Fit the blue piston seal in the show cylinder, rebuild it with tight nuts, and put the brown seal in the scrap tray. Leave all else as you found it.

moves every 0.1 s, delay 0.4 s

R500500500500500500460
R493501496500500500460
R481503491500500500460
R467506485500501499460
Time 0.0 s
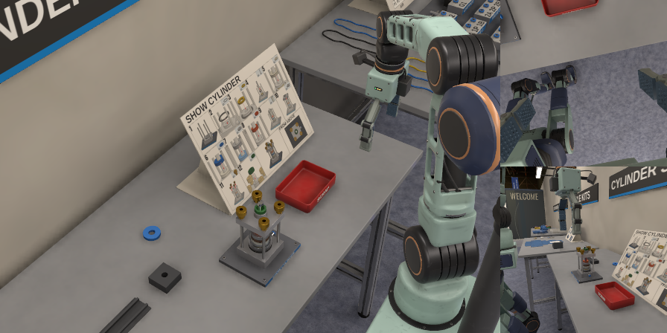C542 R574749546500600501552500585138e583648465

R457508480500501499460
R451508476500501500460
R451508476500502501460
R451509476499502501464
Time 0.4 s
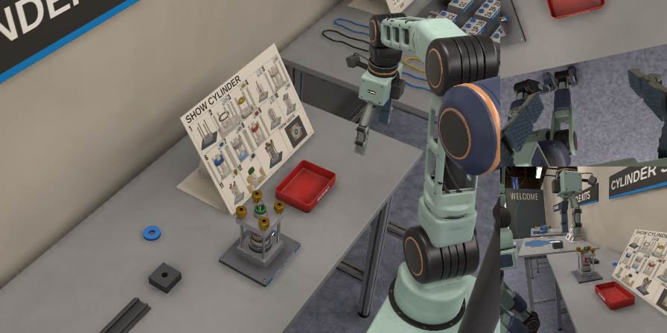C542 R569750544500600501553500585112e583648464

R450509476
R450509476500501500500
R450509475500502501500
R451508476500502501500
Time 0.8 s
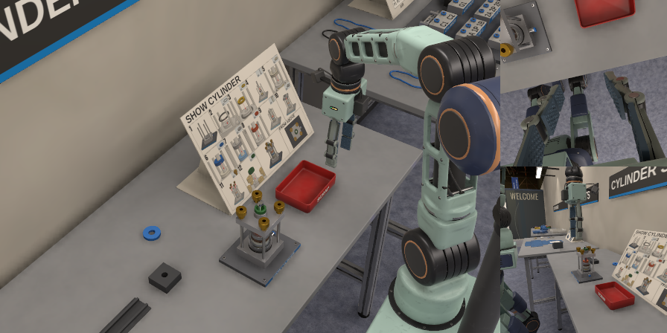C542 R548754534500600501555499584054e580648461

R451508477
R458508480
R468506484500501501500
R481503490
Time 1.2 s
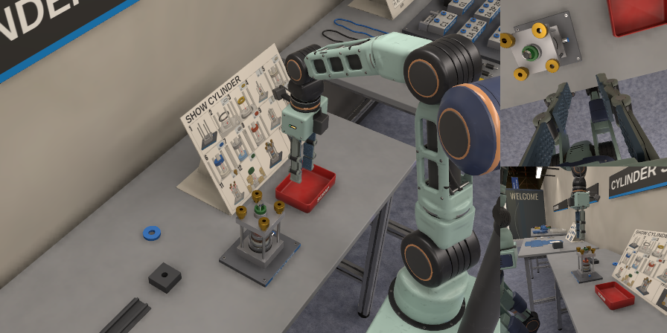C542 R524758522500600501557499582040e573649463

hold
R499500500
hold
hold
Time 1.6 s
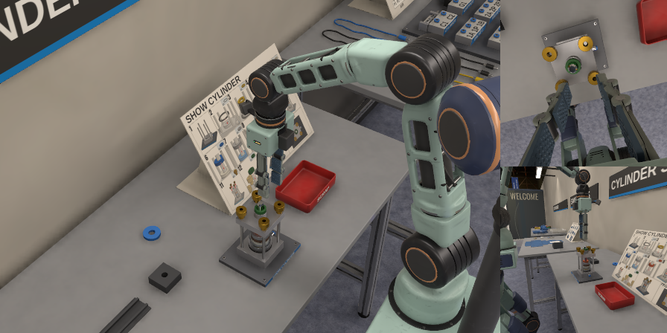C542 R510761515500600501558499582040e568650465

R498501500
R494502501
R491503501500499500500
R490504501
R493507501
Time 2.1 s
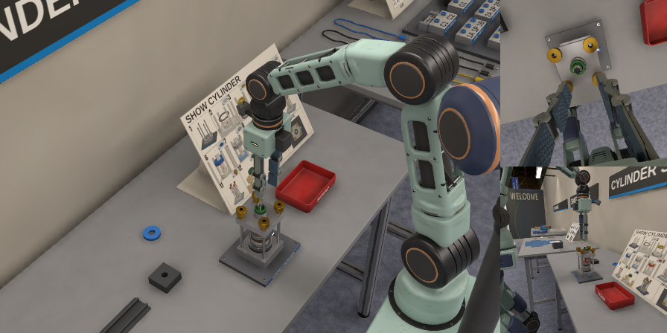C542 R509761515500600501558500582040e568650465

R497511500
R500520500
R501530500
R500529500
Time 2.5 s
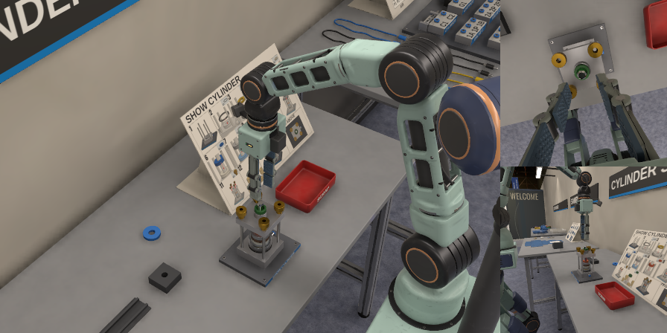C542 R506762515500600500557500582040e565651467

R500522499500500500479
R501512499
hold
hold
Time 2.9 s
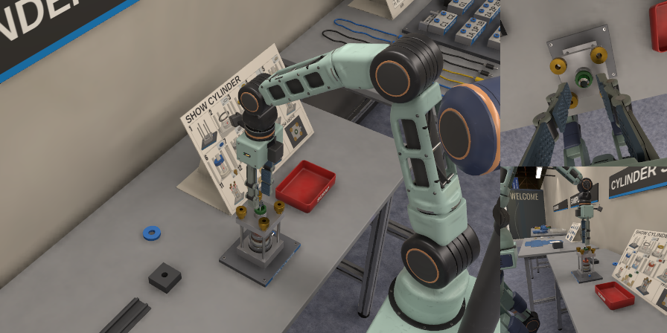C542 R505772515500600500557500582040e561654472

hold
hold
hold
hold
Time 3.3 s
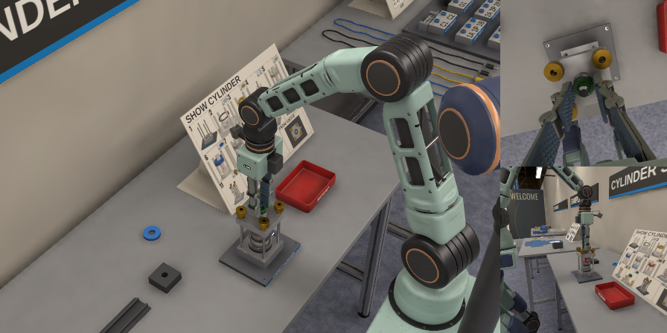C542 R505777515500600500557500582027e560655473

R499493500500499500490
R499485500
R500479500
R500476499
